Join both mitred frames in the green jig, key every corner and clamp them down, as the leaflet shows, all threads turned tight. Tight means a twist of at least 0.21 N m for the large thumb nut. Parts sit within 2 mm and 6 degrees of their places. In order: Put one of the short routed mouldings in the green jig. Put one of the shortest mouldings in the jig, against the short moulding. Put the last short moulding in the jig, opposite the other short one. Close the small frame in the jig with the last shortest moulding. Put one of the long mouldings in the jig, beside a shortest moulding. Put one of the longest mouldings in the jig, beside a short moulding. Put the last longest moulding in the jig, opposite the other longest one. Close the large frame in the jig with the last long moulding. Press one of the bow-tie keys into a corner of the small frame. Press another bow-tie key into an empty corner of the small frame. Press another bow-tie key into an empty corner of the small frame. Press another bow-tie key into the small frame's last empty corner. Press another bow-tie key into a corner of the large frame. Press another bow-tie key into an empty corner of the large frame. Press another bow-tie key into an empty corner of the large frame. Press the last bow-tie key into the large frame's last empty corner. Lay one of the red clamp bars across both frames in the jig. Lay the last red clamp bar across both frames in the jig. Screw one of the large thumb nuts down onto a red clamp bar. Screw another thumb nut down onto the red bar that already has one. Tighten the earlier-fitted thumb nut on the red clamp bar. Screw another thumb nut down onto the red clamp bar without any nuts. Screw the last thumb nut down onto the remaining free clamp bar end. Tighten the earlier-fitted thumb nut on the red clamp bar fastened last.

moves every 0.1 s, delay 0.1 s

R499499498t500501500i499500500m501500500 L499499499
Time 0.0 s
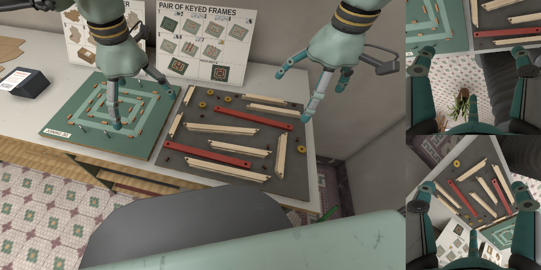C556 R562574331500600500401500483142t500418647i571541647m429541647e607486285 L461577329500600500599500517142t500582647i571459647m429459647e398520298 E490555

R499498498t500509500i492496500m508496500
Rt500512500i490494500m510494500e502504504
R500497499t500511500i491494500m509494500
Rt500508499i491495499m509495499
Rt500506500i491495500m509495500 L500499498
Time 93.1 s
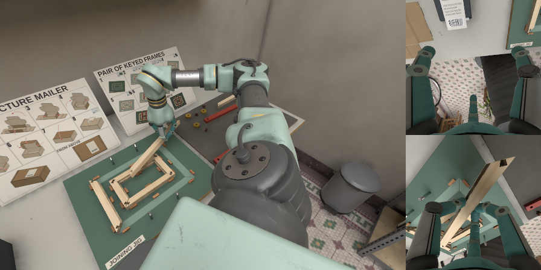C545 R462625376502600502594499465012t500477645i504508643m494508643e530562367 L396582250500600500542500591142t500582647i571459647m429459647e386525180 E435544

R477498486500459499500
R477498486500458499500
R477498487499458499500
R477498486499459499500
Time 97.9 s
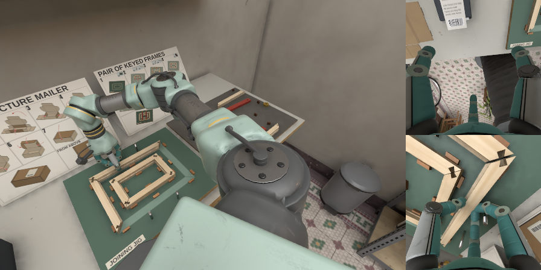C545 R419641354511599494433512574012t500477645i504508643m494508643e482567359 L396582250500600500542500591142t500582647i571459647m429459647e386525180 E435544

hold
hold
hold
hold
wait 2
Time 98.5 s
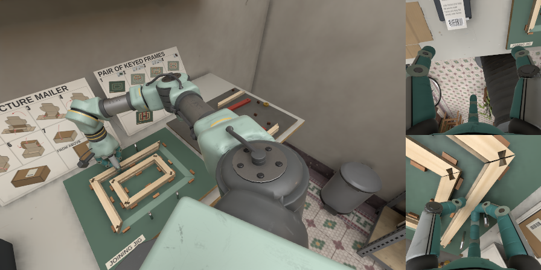C545 R419642354508600497433508574012t500477645i504508643m494508643e483567359 L396582250500600500542500591142t500582647i571459647m429459647e386525180 E435544

Rt500516493i485489489m514489490
Rt500501500i499500500m501500500
Rt500498500i501501500m499501500
Rt500497500i502501500m498501500
Rt500497499i503501499m497502499
Rt500493500i511505501m489505501
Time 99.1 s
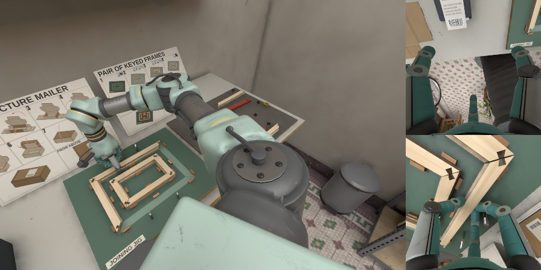C545 R419642354508600497433508574017t500474646i507509644m492509643e483567359 L396582250500600500542500591142t500582647i571459647m429459647e386525180 E435544

Rt500492501i515506502m487505503
Rt500492501i514505502m488504503
Rt500498501i510502502m492502502
Rt500503500m495501501
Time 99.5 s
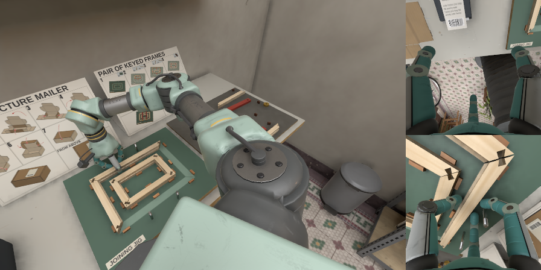C545 R419642354508600497433508574041t500465646i521514646m479514646e484567359 L396582250500600500542500591142t500582647i571459647m429459647e386525180 E435544

R501491499t500506500
R501479499
R504465499500504500500i501500500
R510456500501512500500m499500500
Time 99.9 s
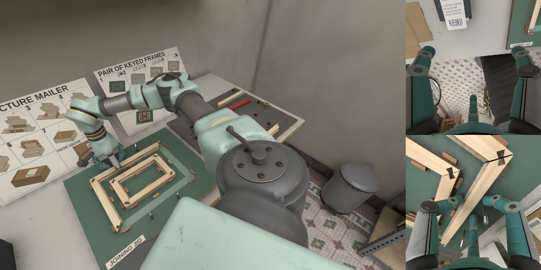C545 R419638354508600497433508574041t500471646i524514647m476514646e484564360 L396582250500600500542500591142t500582647i571459647m429459647e386525180 E435544

R518461502502523500500
R525474504503532500500
R530488505503538499500
R532495506503540499500
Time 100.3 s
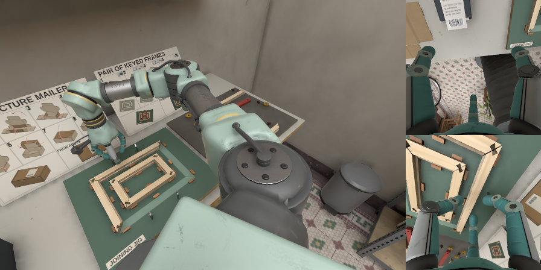C545 R425627355507600497456505590042t500471646i525514647m475514646e493559364 L396582250500600500542500591142t500582647i571459647m429459647e386525180 E435544

R532498506503541499500
R532498506503542499500
R531498505503542499500
R532498505503542499500
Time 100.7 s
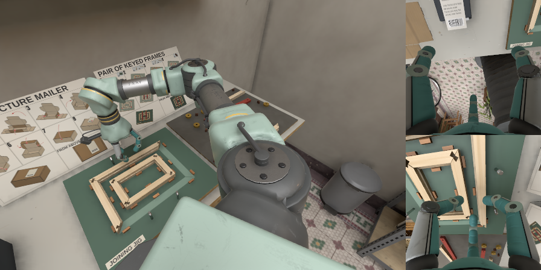C545 R436627358507600497503502600042t500471646i525514647m475514646e503561366 L396582250500600500542500591142t500582647i571459647m429459647e386525180 E435544

R532498505503541499500
R532499505503541500500
R532499506503541500500
R532499506502542500500
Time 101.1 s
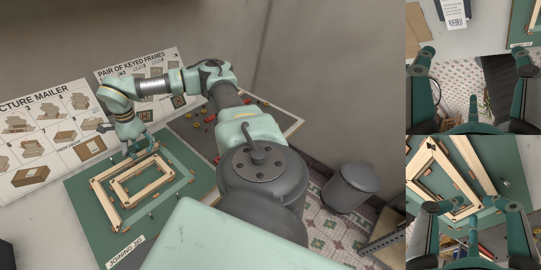C545 R446627360506600498550499587042t500471646i525514647m475514646e514561367 L396582250500600500542500591142t500582647i571459647m429459647e386525180 E435544

R532498506502542499500
R532498505502542499500
R531498505503541499500
R532499505503541499500
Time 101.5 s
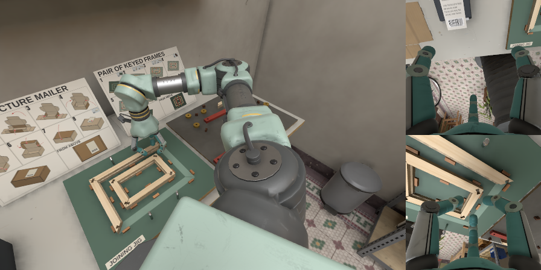C545 R457627362505600498585497553042t500471646i525514647m475514646e525561367 L396582250500600500542500591142t500582647i571459647m429459647e386525180 E435544

R531498506503541500500
R532498506502541500500
R532498506502542500500
R532499505502542500500
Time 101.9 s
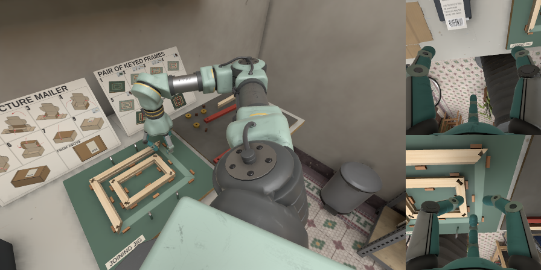C545 R467627365505600498600495507042t500471646i525514647m475514646e536559366 L396582250500600500542500591142t500582647i571459647m429459647e386525180 E435544

R532499505502542500500
R531498505502541500500
R531498505502541499500
R532498505502541499500
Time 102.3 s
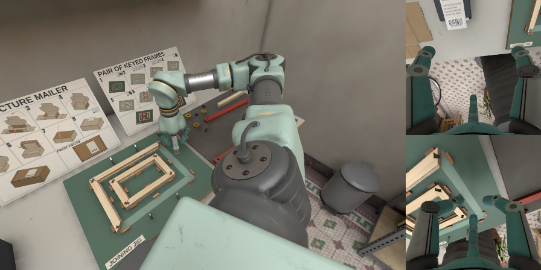C545 R478627367504600498591496459042t500471646i525514647m475514646e546554364 L396582250500600500542500591142t500582647i571459647m429459647e386525180 E435544

R532499506502542500500
R532499506502542500500
R531498505502541500500
R532498505502541500500
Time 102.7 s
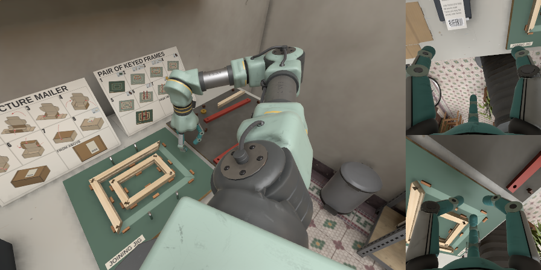C545 R488627369503600499561497420042t500471646i525514647m475514646e555549360 L396582250500600500542500591142t500582647i571459647m429459647e386525180 E435544

R532498506502541500500
R532498506501542500500
R531499505501542500500
R531498505501542500500
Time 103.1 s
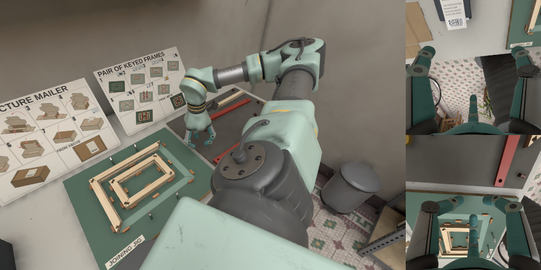C545 R499627372503600499516498401042t500471646i525514647m475514646e563543356 L395582250500600500542500591142t500582647i571459647m429459647e386525180 E435544

R532498506502541500500
R532498506502541500500e519493487
R532499506502541500500
R531499505501542500500
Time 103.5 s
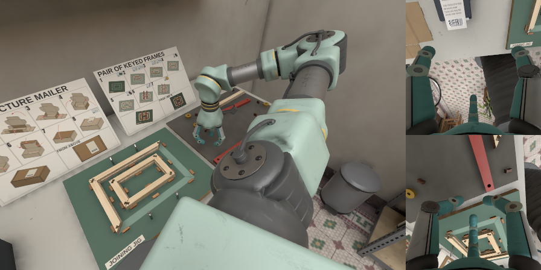C545 R510627374503600499468500405042t500471646i525514647m475514646e570539351 L395582250500600500542500591142t500582647i571459647m429459647e386525180 E435544

R532498506501542500500
R532498506501541500500
R532498505501541500500
R531499505501541500500
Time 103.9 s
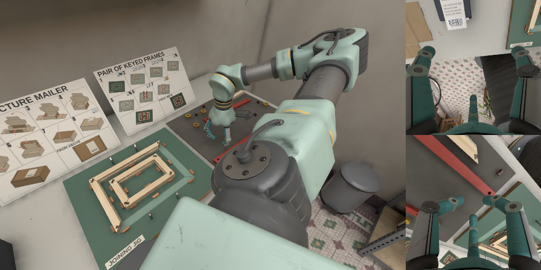C545 R520627377502600499427501432042t500471646i525514647m475514646e576537346 L395582250500600500542500591142t500582647i571459647m429459647e386525180 E435544

R531498505501542501500e517500485
R532498506501541501500e517501485
R532498506501541500500e515502486
R532499506501541500500e513500487
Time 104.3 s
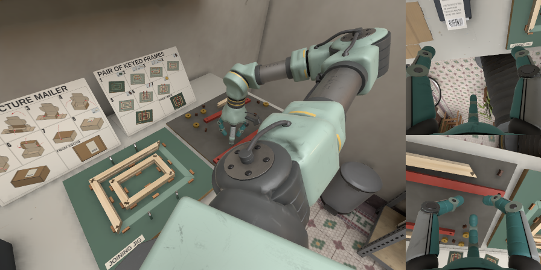C545 R531626379501600499403501475042t500471646i525514647m475514646e582536341 L395582250500600500542500591142t500582647i571459647m429459647e386525180 E435544

R532499505501542500500e513502487
R532498505501542500500e513504487
R531498505501541500500
R531499506501541501500
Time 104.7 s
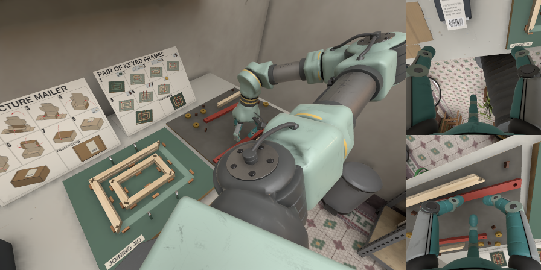C545 R541627381501600500403501524042t500471646i525514647m475514646e587537336 L395582250500600500542500591142t500582647i571459647m429459647e385525180 E435544

R531503505501540501500
R529511505500538501500
R523518503500530500500
R514522502500518500500
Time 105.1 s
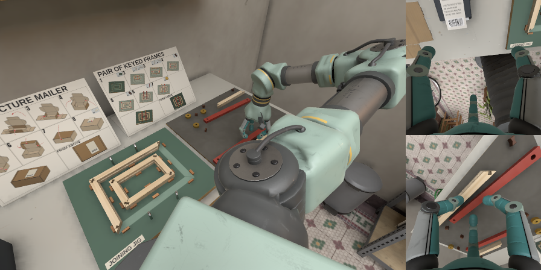C545 R551629383500600500424500565042t500471646i525514647m475514646e590539333 L395582250500600500542500591142t500582647i571459647m429459647e385525180 E435544

R507518501500508500500
R503512500500503500500
hold
hold
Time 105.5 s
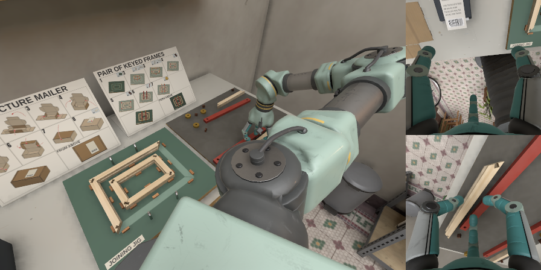C545 R554635384500600500432500573042t500471646i525514647m475514646e589542334 L395582250500600500542500591142t500582647i571459647m429459647e385525180 E435544

R500499498501500500500
hold
hold
hold
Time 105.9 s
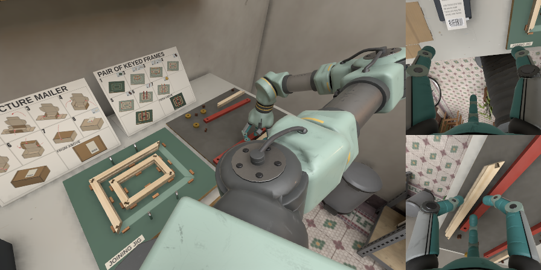C545 R554636384500600500432500574042t500471646i525514647m475514646e590542334 L395582250500600500542500591142t500582647i571459647m429459647e385525180 E435544

R500506499
R499513499
R499518499500501500500e496512506
R499517499
